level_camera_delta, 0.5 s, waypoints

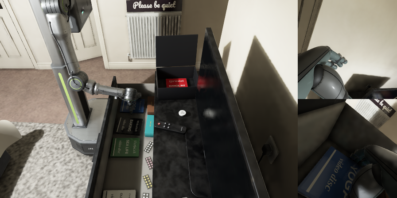R -155 1175 1141, 0 100 1, 6 -1 100, 114, tips 18 -18 144, 25 131 145, 5 133 144, -15 131 142, -33 122 123. L 131 171 1466, -1 45 -89, -100 3 3, 114, tips 18 13 147, 25 -124 148, 5 -125 149, -15 -125 145, -33 -123 122. Camera 1898, -2 70 72, 100 3 0

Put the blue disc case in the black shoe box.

R500478498499501500500t500521504i499486504m500494501r500494501l500502499 L501500500500500500500
